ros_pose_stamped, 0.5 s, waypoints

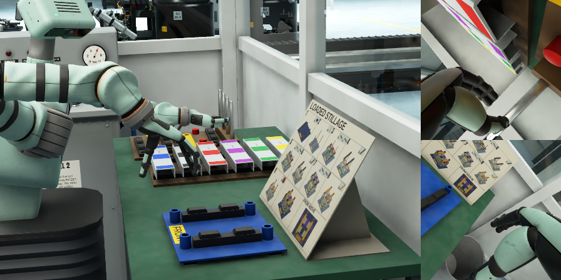R 334 -444 245, -1 0 -100, 100 0 -1, 81, tips 13 -10 103, 18 89 104, 3 90 105. L 599 499 115, 85 53 -5, -53 85 7, 28, tips 12 -19 105, 18 -59 105, 4 -59 106. Base. Camera 227 -1733 648, 14 96 -26, 99 -15 -3
right_pose: {position: {x: 0.3340, y: -0.4443, z: 0.2452}, orientation: {x: -0.707, y: -0.708, z: 0.002, w: 0.002}}
right_gripper: {position: 0.0806}
right_thumb: {thumb_x: 0.0126, thumb_y: -0.0104, thumb_z: 0.1033}
right_index: {index_x: 0.0178, index_y: 0.0890, index_z: 0.1043}
right_middle: {middle_x: 0.0034, middle_y: 0.0896, middle_z: 0.1053}
left_pose: {position: {x: 0.5992, y: 0.4987, z: 0.1147}, orientation: {x: -0.175, y: 0.703, z: 0.215, w: 0.654}}
left_gripper: {position: 0.0278}
left_thumb: {thumb_x: 0.0124, thumb_y: -0.0189, thumb_z: 0.1046}
left_index: {index_x: 0.0177, index_y: -0.0593, index_z: 0.1048}
left_middle: {middle_x: 0.0035, middle_y: -0.0594, middle_z: 0.1056}
base: {forward: 0.0000, left: 0.0000, turn_left: 0.000}

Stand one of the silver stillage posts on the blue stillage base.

right_pose: {position: {x: 0.3342, y: -0.4444, z: 0.2454}, orientation: {x: -0.707, y: -0.707, z: 0.002, w: 0.003}}
left_pose: {position: {x: 0.6312, y: 0.5179, z: 0.1163}, orientation: {x: -0.176, y: 0.702, z: 0.214, w: 0.656}}
left_gripper: {position: 0.0284}
left_thumb: {thumb_x: 0.0123, thumb_y: -0.0187, thumb_z: 0.1046}
left_index: {index_x: 0.0177, index_y: -0.0594, index_z: 0.1048}
